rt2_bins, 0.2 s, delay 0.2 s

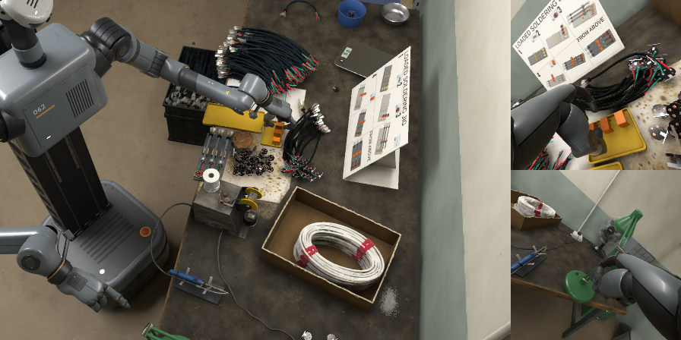R 528 -266 955, 26 5 -96, 94 20 26, 0, tips 35 77 94, 30 110 120, 6 40 64, -13 37 60. L 442 580 795, -1 0 -100, -74 -67 1, 16, tips 17 -23 108, 26 -69 109, 6 -43 75, -13 -40 67. Base. Camera 1079 -409 2322, -32 44 -84, 76 64 4

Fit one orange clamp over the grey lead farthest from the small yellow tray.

0 128 128 128 128 128 128 255 128 128 128 128 128 128 128 128 128 128 128 128 128 128 120 128 128 128 211 128 128 128 128 128 128 128 128 128 128 128 128 128 128 128
